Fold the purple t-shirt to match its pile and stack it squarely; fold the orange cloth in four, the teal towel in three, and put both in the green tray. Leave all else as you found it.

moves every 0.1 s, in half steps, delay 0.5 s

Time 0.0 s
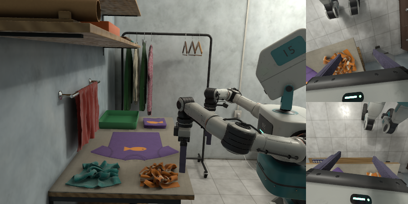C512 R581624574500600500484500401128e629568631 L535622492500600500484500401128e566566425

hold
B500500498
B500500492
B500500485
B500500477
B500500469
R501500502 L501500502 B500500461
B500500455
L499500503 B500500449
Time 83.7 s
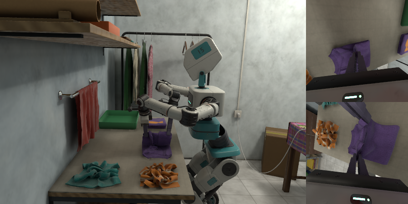C512 R527633611486590460491539592008e518567712 L492634612507592539494461592007e546582543

R500536481496498500500 L499536482506500499500
R500532484496498500500 L502536485506500499500
R500530488496500500500 L500530488
R502526492 L499524491503500501500
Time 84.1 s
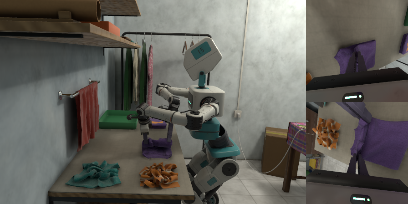C512 R527642603487588455491544589008e518575706 L492644604508589545493455589007e553586539

R500520496497500499500 L500520496503500501500
R500514496 L501514497503498501500
L501508497
hold
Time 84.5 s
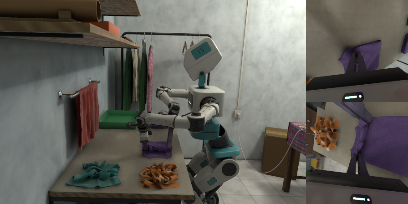C512 R527650599487587453490546588008e518580703 L492651601508587549493452587007e555588538

R500500500
hold
hold
hold
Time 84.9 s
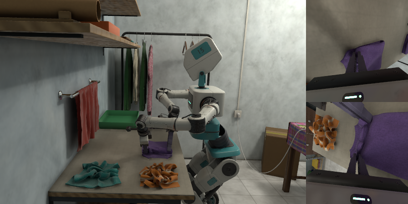C512 R528653598488587452490548587008e518582703 L492655600508586550492450586007e556589537

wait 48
R500500500500500500518 L500500500502500499519
hold
hold
hold
hold
hold
hold
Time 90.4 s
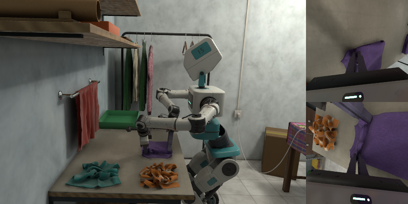C512 R528653598487587452490547587008e519582703 L492655600508586551492450586007e556590537

hold
hold
hold
hold
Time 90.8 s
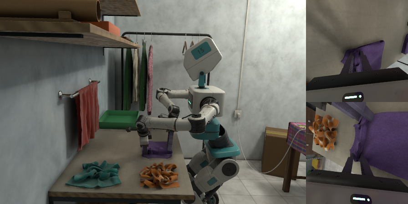C512 R528653598487587452490547587026e519582703 L492655600508586551492450586026e556590537

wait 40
Re498518504
Re499536505
Re499534505
R500502496 L501500497
R502500492497498499500 L500498493
R501496486496498500500 L501494486
R501498483493500500500 L499494479
R501498478493500500500 L499494475
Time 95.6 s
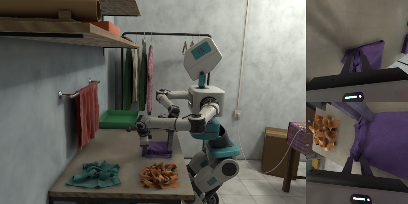C512 R528653598488587452490547587026e518586703 L492655600508586551492450586026e556589537

R500496477493498500500 L500494472
R502496476494498501500 L501494471
R502494476494500501500 L501492471
R501490483496500500500 L501490478496502500500
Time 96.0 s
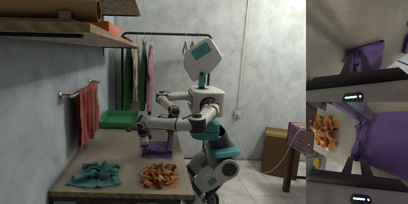C512 R528653596488585450490549586026e519589703 L492654598508586551492450586026e557590537

R501486490 L500488488493502500500
R499478503503500501500 L499478503491500501500
R498468513510502501500 L500468512487500501500
R498464520512502500500 L499462517484502500500e481476507
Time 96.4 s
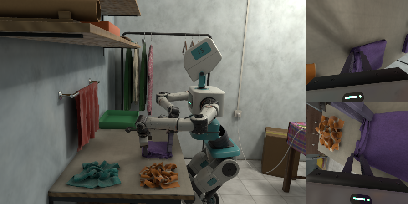C512 R528652592488583446489553584026e519590701 L492653592508586551492450586026e559590536

R497464523512502500500 L497464523484502500500e477478512
R498474527510502501500 L498474527484502500500
R500486531510502501500 L500486531484502500500
R498496539512502500500 L499494538484502500500
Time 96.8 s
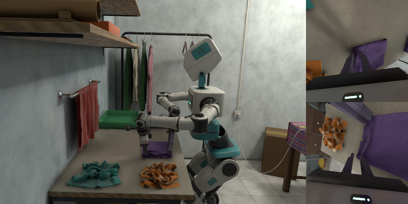C512 R528648590488583446489553584026e520587700 L492649590508588546493454589026e558588536

R497500549512502500516 L500500547484500500516
R497502558513500502500 L500502558486500499500
R498502567513502502500 L501502567486502499500
R498504574512502500500 L499504573484502500500
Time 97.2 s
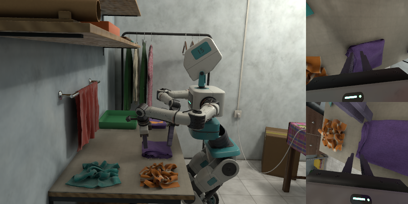C512 R528642594487587452490547588026e520582700 L492642594508593536494464593026e554584538

R497506576512502500500 L500504574484502500500
R497506576512502500500 L500504574484502500500
R498506574512502500500 L499504573485500502500
R497506569512502500500 L500504570485500502500e451484562
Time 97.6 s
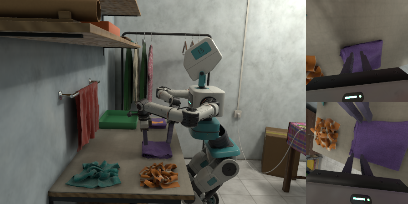C512 R527641606485591461490538592026e518578707 L492642606508597523495477597026e543582545

R498506562513502502500 L499506561486502499500e455486565
R499506552513502502500 L500506551486502499500e461488563
R499508540512500500500 L500508539485502502500
R499512529512500500500 L500510531485502502500
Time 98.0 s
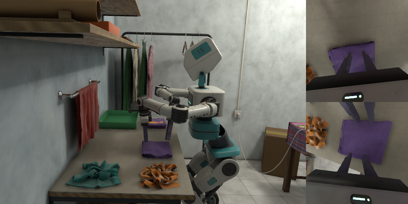C512 R527642623484594468492531595042e516576718 L492643622508599511496490599042e531580558

R500514523512502500500 L498516524486500499500
R500520519512502500500 L500522519487500501500
R499526517509502499500 L500526516489502502500
R501530513 L499528514
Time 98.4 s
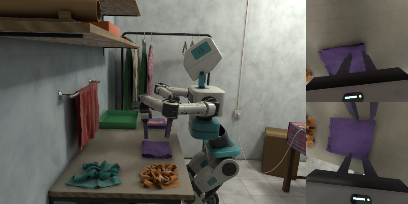C512 R526644636483596477493522597042e515575723 L492644635508600499497501600042e522578571

R499528510 L499528510
R499522505 L499524505500500500500
R499516503 L499516503
R501510502 L501508502
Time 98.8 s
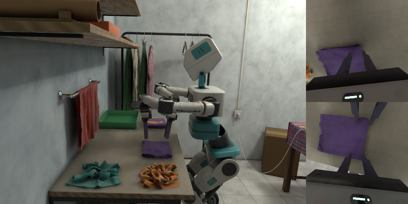C512 R526647640483597484494515599042e515574723 L492647639507599489498511599042e519578579

hold
hold
hold
hold
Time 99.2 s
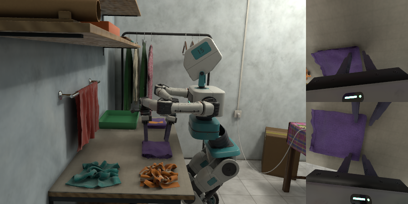C512 R526653642483598486494513599042e515578723 L492653642507599486498514599042e517580583

hold
hold
hold
hold
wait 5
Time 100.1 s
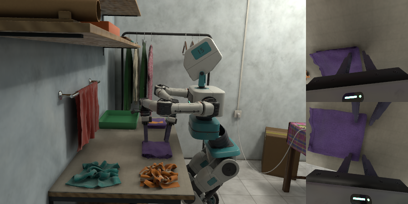C512 R526654643483598486494514599042e515578723 L492654642507599486498514599042e517581582

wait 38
R500506500 L500506500
R499522498 L500522500
R499530498 L500530500
R499520498 L499524498
R500510500501500502500 L501514497
hold
hold
hold
hold
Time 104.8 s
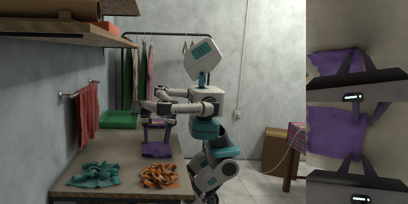C512 R526658642483598486494514599042e515580723 L492658642507599486498514599042e517583583

hold
L500506500
hold
R500506500502500499495 L501506497502500499494
R501504497 L501506495
R500504496500500500489 L500506493500500500489
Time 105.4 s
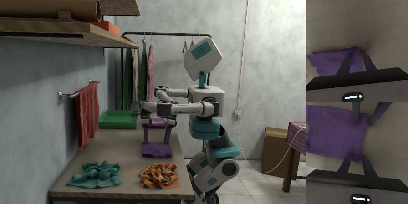C512 R526658642482597486494513599041e515580722 L492658642507599486498514599042e517583583

R500504493 L499506491
R500504496502500499493 L501504490499500498484
R500504496 L501506495502500499500
R500506496502500499493 L501506495502500499494
R499506494 L500506493
R500506496500500500490 L500506493502500499490
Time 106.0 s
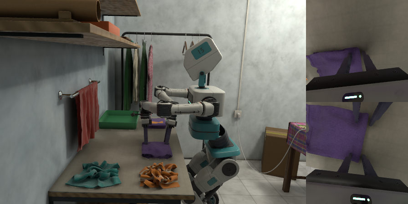C512 R526658641482597485494514599031e515580721 L492658641506599486498515599033e517583582

R500506493500500500490 L502506492502500499490
R501508495502500499494 L502506492500500500493
R500506496502500499494 L500508493499500498493
R499508498500500500495 L500508493
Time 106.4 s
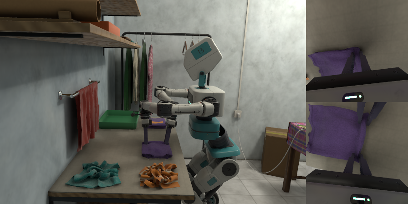C512 R526658640483597486494513599020e515580720 L492658640507599486498514599021e518583581

R499508498500500500495
L500508493
hold
hold
